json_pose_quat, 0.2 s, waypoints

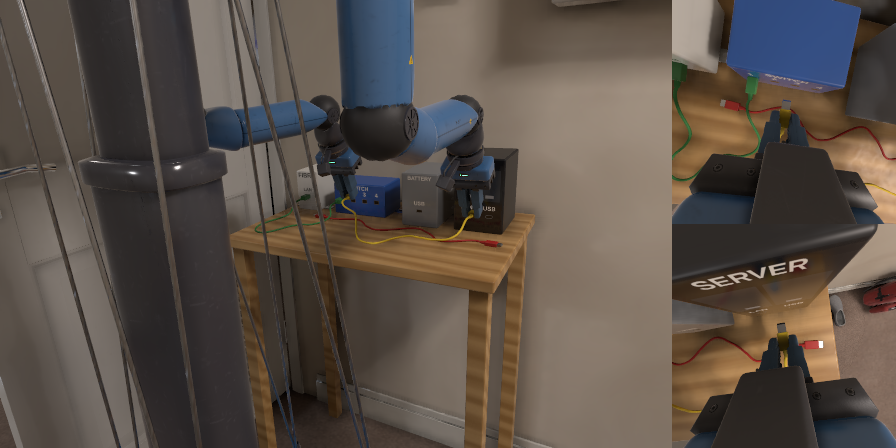R 475 -226 71, 40 0 -92, 1 -100 1, 15. L 494 86 79, 41 0 -91, 1 -100 1, 15. Base. Camera -493 -494 369, 80 51 -31, 52 -85 -6
{"right": {"position": [0.475, -0.226, 0.071], "rotation": [0.003, 0.979, 0.005, 0.205], "gripper": 0.015}, "left": {"position": [0.494, 0.086, 0.079], "rotation": [0.002, 0.977, 0.006, 0.211], "gripper": 0.015}, "base": [0.000, 0.000, 0.000]}

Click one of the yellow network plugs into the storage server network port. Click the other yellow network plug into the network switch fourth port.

{"right": {"position": [0.489, -0.199, 0.053], "rotation": [0.003, 0.979, 0.006, 0.206], "gripper": 0.000}, "left": {"rotation": [0.001, 0.977, 0.008, 0.211], "gripper": 0.000}, "base": [0.001, 0.000, -0.001]}
